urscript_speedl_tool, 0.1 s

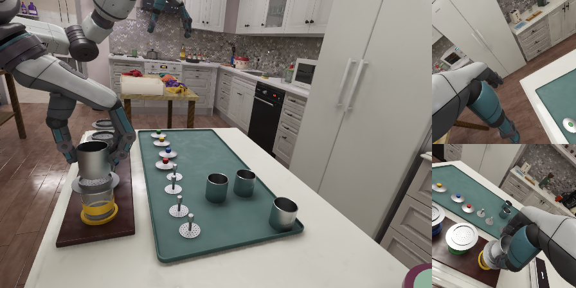R -202 204 385, 0 100 0, 94 0 35, 45, tips 22 24 153, 30 88 155, 6 90 154. L -183 -30 993, 0 100 0, -92 0 -38, 119, tips 22 14 152, 30 -130 154, 6 -130 154. Camera 353, 4 39 92, 99 -11 0

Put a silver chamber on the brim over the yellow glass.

speedl(in_tool([0.006, -0.002, 0.026, 0.00, 0.00, 0.00]), a=5) # right
rq_move(191) # right
set_thumb([0.000, 0.000, 0.000]) # right
set_index([0.000, 0.000, 0.000]) # right
set_middle([0.000, 0.000, 0.000]) # right
speedl(in_tool([0.000, 0.000, 0.000, 0.00, 0.00, 0.00]), a=5) # left
rq_move(0) # left
set_thumb([0.000, 0.000, 0.000]) # left
set_index([0.000, 0.000, 0.000]) # left
set_middle([0.000, 0.000, 0.000]) # left
